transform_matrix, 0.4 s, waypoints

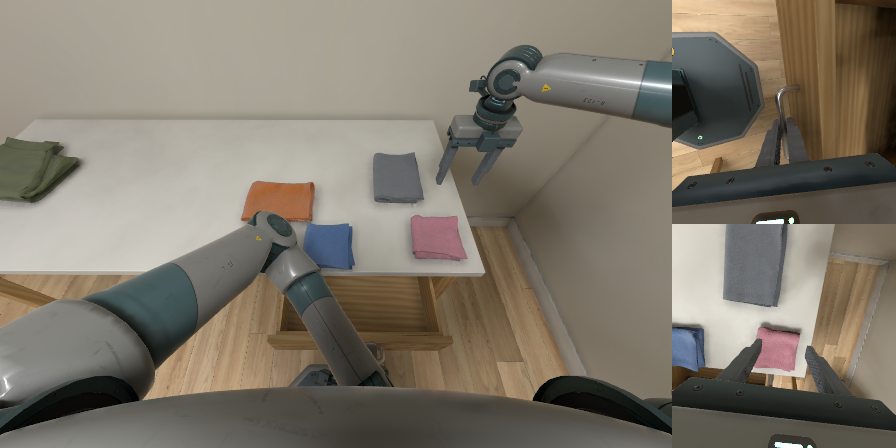R 606 -312 1001, 0 0 -100, -3 -100 0, 80. L 228 -64 725, 34 0 -94, 94 0 34, 12. Base. Head 0 55. Camera 129 -2 1489, 57 0 -82, 0 -100 0
right matrix: 0.999 -0.033 -0.001 0.606 -0.033 -0.999 0.001 -0.312 -0.001 -0.001 -1.000 1.001; gripper: 0.080
left matrix: -0.002 0.941 0.338 0.228 1.000 0.003 -0.004 -0.064 -0.005 0.338 -0.941 0.725; gripper: 0.012
base: 0.000 0.000 0.000
head: 0.000 0.960

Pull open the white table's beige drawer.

right matrix: 0.999 -0.033 0.000 0.605 -0.033 -0.999 0.001 -0.312 0.000 -0.001 -1.000 1.002
left matrix: 0.006 0.945 0.326 0.214 1.000 -0.005 -0.003 -0.065 -0.001 0.326 -0.945 0.725; gripper: 0.000
head: 0.000 0.959
